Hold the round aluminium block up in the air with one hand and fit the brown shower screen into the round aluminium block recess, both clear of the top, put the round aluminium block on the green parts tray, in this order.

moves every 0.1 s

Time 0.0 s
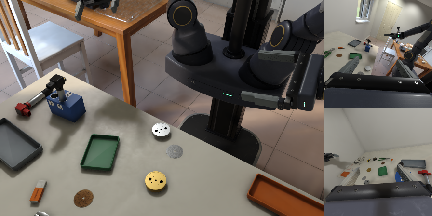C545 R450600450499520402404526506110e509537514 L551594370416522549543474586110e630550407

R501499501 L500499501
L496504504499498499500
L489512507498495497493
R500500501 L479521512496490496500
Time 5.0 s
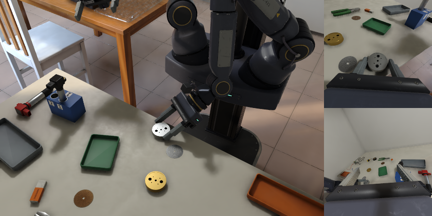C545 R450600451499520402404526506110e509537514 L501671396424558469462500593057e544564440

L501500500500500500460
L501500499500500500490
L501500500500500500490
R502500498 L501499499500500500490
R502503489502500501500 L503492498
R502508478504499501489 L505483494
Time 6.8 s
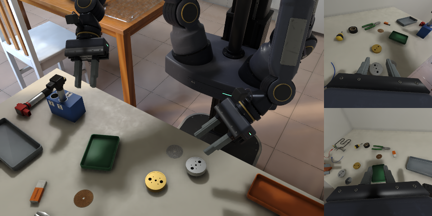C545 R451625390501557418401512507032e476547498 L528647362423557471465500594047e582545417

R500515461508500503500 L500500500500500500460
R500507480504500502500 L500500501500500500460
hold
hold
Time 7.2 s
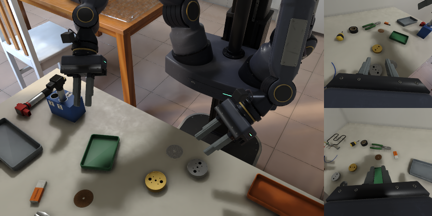C545 R450629380500563422401509508020e474549487 L528647362423557471465500594035e583545417

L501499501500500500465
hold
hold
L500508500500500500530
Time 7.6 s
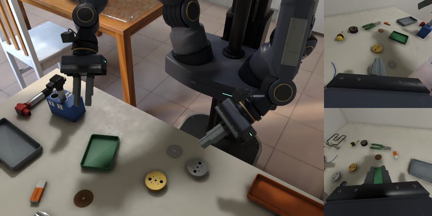C545 R450629380500563422401509508020e474549487 L528647362423558471465500594000e583545417

L499517499500500500540
L498525497500500500540
L498528496500500500540
L498525498500500500540
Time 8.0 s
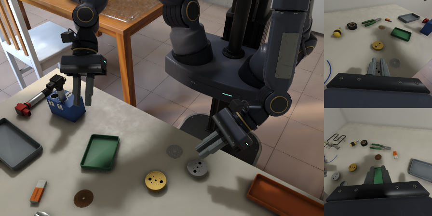C545 R450629380500563422401509508020e474549487 L527656361423558472465500594019e575551411

L499518499500500501540
L500510499500500501540
L501503500500500500528
hold
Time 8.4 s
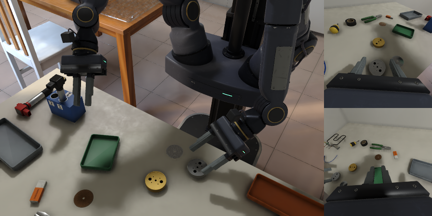C545 R450629380500563422401509508020e474549487 L527661360423557472465500594075e571555407

L501499501
L501501500
L500509500
L500518501e484516491
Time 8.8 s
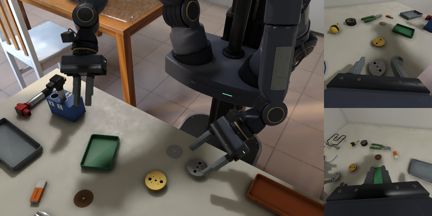C545 R450629380500563422401509508020e474549487 L527662360423558472465500594076e570556407

L501522501
L501520501
L501514501
L501509501
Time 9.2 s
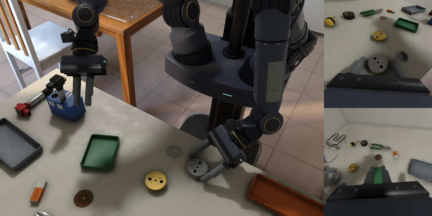C545 R450629380500563422401509508020e474549487 L527671360423558472465500594076e564563402

hold
L501502501
hold
hold
R501499500500500500494 L501502501500500500460
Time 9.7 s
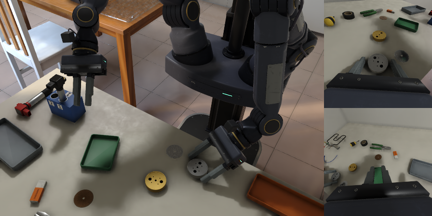C545 R450629380500563422401509508020e474549487 L527671360423557471465500594075e564564402

L501502501500500500460
L501502501500500499460
hold
hold
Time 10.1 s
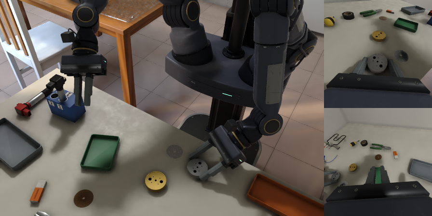C545 R450629380500563422401509508014e474549487 L527671361423557471465500594058e564564402

L501502499500500499460
L501502498500500499490
L501502498500499499490
R501502495501500501500 L501498499500499499490
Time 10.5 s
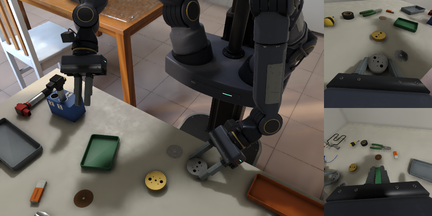C545 R450629380500563422401509508014e474549487 L527671361423557471465500594057e564564402

R500508485504499501500 L501493499
R501516472508499502500 L501481500
R501523461511499503500 L502469501
R502529456512499504500 L502459503e525469523
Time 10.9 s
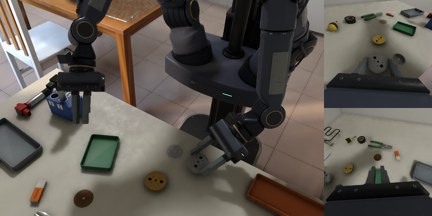C545 R450637367499572430400505507014e477552472 L527663361423558471465500594057e568558406

R500535457511499504500 L502455503e529468527
R500540461509499503500 L501459504
R500544467507499502500 L501468503
R500541475505499502500 L501480503
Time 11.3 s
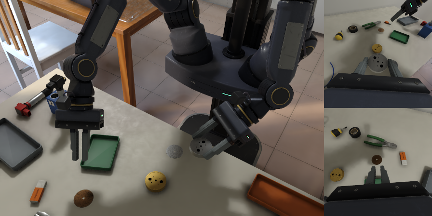C545 R450654351498580440400501505014e481563449 L527648362423557471465500594057e580546416

R499533484503500501500 L501491501
R500520492
R500509497
hold
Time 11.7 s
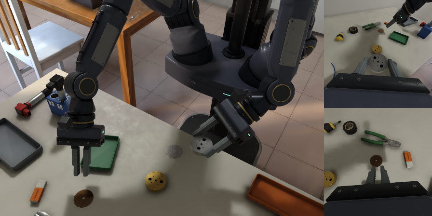C545 R450661348497581441400500505014e481570441 L527647362423557471465500594057e582545417

R500499501500500501500
hold
hold
R500504493
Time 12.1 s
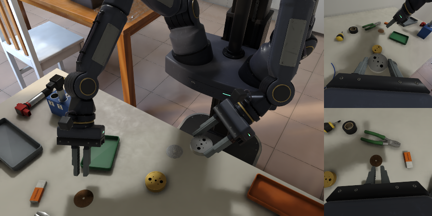C545 R450661348497581441400500505014e481570441 L527647362423557471465500594057e582545417

R500510485
R500516478
R500517476
R500517481
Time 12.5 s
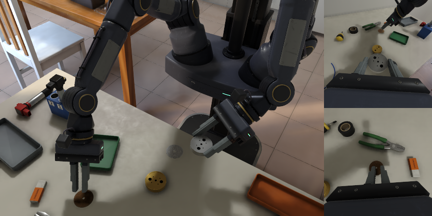C545 R450668338497581442400500505014e482579435 L527647362423557471465500594057e582545417

R500515488
R500510494
R500506497
hold
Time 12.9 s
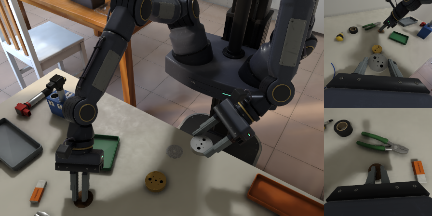C545 R450672336497581441400500505014e482584431 L527647362423557471465500594057e582545417

hold
R501502501
hold
R502503501500499500500
R508503502500496500500
R517504504500493500500
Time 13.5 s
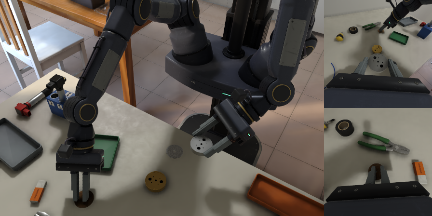C545 R451672336498580441400499502014e481584432 L527647362423557471465500594057e582545417

R527504508501489499500
R533504512501486499500
R535504516503484500500
R535504519505483501500
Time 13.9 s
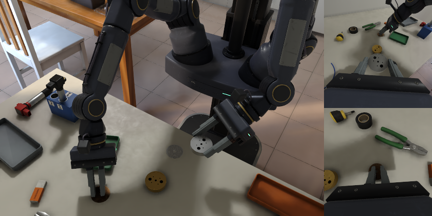C545 R463672340509581443401499483013e480580435 L527647362423557471465500594057e582545417

R534505523508482501500
R531505526509483502500
R530505529510483503500
R528505530511483503500
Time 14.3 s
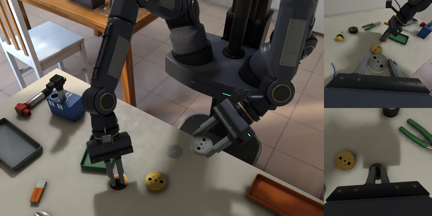C545 R474672350518588455408499461013e482575437 L527647362423557471465500594057e582545417

R526505532511483504500
R523505533511483505500e509490503
R522505535510483505500
R520505536510484506500
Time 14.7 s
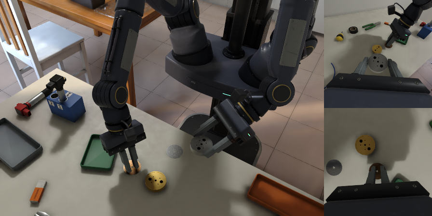C545 R483672362520594471419499441013e486570439 L527647362423557471465500594057e582545417

R519505536510484507500
R519505537510483507500
R518505536509484507500
R517505537508484507500
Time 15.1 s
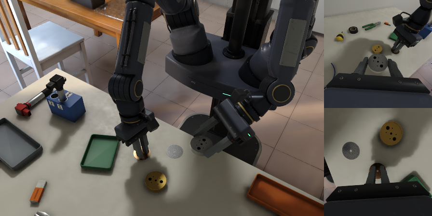C545 R490672375514598486435499424013e492564441 L527647362423557471465500594057e582545417

R517505537508484508500
R516505536507484508500
R515505534506485508500
R513505531505487507500
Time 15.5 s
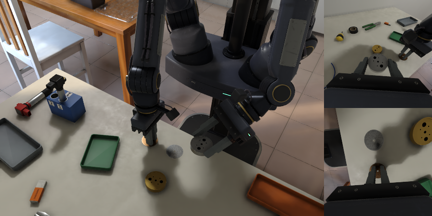C545 R495673388505600496452499412013e499558444 L527647362423557471465500594057e582545417

R511505525505490505500
R508504518503493504500
R505498511502496502500
R503492507501499500540
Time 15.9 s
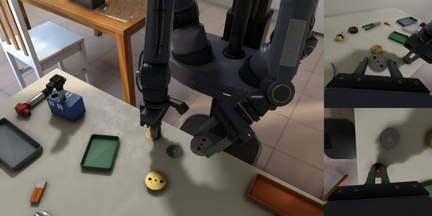C545 R498672393500600500460500408014e504556446 L527647362423557471465500594057e582545417

R500491503500500500540
R500495502500500500540
R500499501500500500540
R500499500500500500533
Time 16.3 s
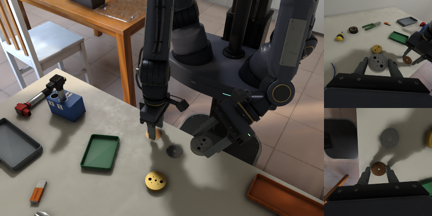C545 R498671394500600500460500408052e504554447 L527647362423557471465500594057e582545417

hold
hold
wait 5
R501499502
hold
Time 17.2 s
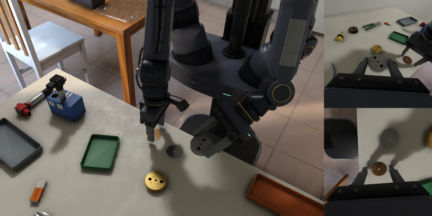C545 R498671394500600500460500408063e504554447 L527647362423557471465500594057e582545417

hold
hold
R497503501
R494507501500501500500
R495508501
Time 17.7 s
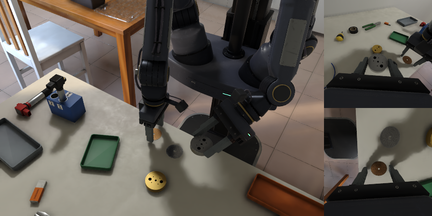C545 R497672394500600500460500409063e503555446 L527647362423557471465500594057e582545417

R498507501
hold
hold
hold
R500502501500500500497
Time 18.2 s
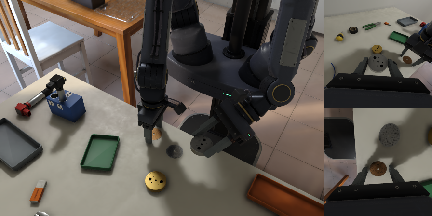C545 R496673394500600500459500409063e503556446 L527647362423557471465500594057e582545417

hold
hold
R500502501500500500497
hold
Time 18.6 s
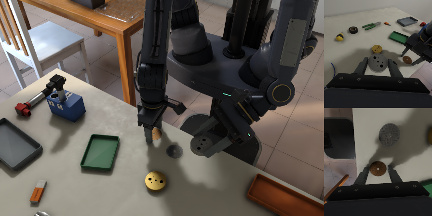C545 R496673394500600500459500409057e503556445 L527647362423557471465500594057e582545417

R500502502500500500497
hold
R500502502500500500497
hold
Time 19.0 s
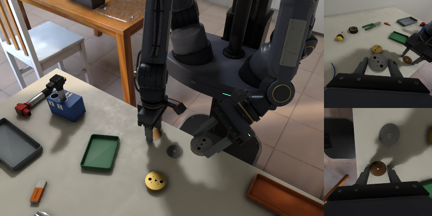C545 R496673394500600500459500409051e503556446 L527647362423557471465500594057e582545417

R501502501500500500497
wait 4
R504501509500499500493
R507501517500498500500
R510501525
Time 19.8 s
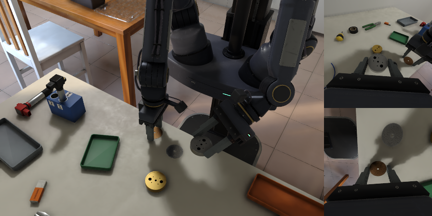C545 R497673396500600500460500408051e503555447 L527647362423557471465500594057e582545417

R512501528500499500500
R511501526
R509501521
R505501511498500501500
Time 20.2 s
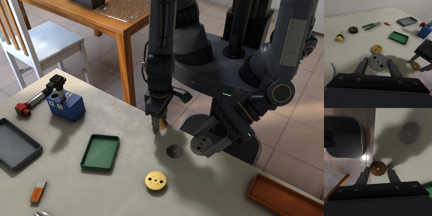C545 R501673406500600499461499408051e505551451 L527647362423557471465500594057e582545417

R502501504496500501500
R501502501495500502500
R500501501495500502500
R500496501496501502500
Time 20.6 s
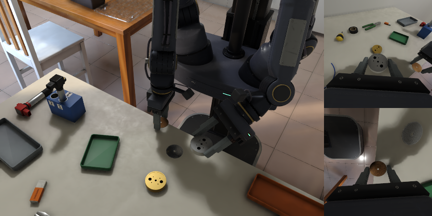C545 R501674407497600493461493408051e507549453 L527647362423557471465500594057e582545417

R500489500499503501500e499495508
R501477495500506500500e499492513
R501467488501510499500e502491515
R503466476501514498500
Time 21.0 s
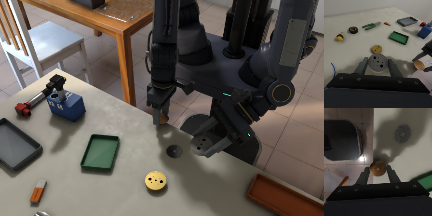C545 R501666404497600493454492412051e507546458 L527647362423557471465500594057e582545417

R504470463501517498500
R504476455502519499500
R505478451502519499500
R505479452501519499500
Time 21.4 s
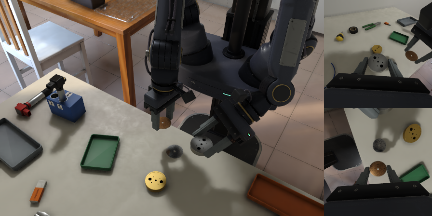C545 R503655387497600497432496426051e512549452 L527647362423557471465500594057e582545417

R504479453500519499500
R504479453501519498500
R506479453501518498500
R513482460501517499500
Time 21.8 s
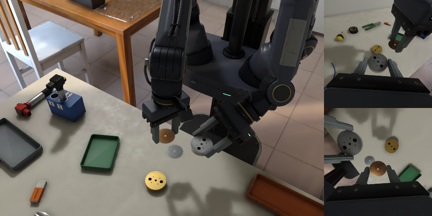C545 R505646367499600499415499447051e516558440 L527647362423557471465500594057e582545417

R521484468500515499500
R525490484500510499500
R522496499
R514499505
